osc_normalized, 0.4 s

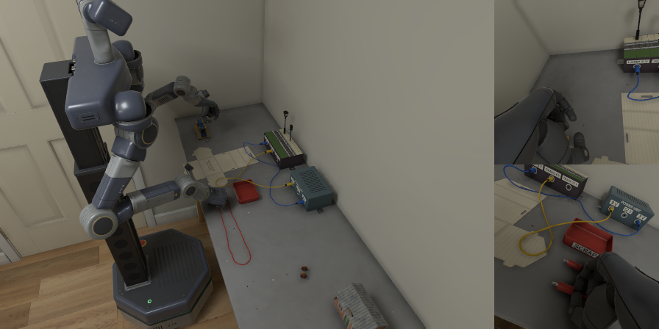R 307 -179 -5, 1 26 -97, 100 -3 0, 0, tips 18 37 105, 20 53 107, 6 44 66, -10 40 59, -21 40 53. L 396 197 138, 7 -26 -96, -81 -57 9, 10, tips 18 -29 106, 18 -65 107, 7 -43 75, -10 -40 66, -21 -39 60. Base. Camera 131 -1127 1020, 24 72 -65, 95 -32 -1

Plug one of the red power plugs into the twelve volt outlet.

[0.015, -0.012, 0.160, 0.013, -0.039, -0.140, 1.00, 0.001, -0.028, 0.021, -0.003, 0.023, 0.021, 0.000, 0.007, -0.012, -0.006, 0.004, -0.009, -0.001, 0.002, -0.008, 0.002, 0.000, -0.001, 0.000, 0.000, 0.000, 0.79, 0.000, 0.000, 0.000, 0.000, 0.000, 0.000, 0.000, 0.000, 0.000, 0.000, 0.000, 0.000, 0.000, 0.000, 0.000, 0.000, 0.000, 0.000]
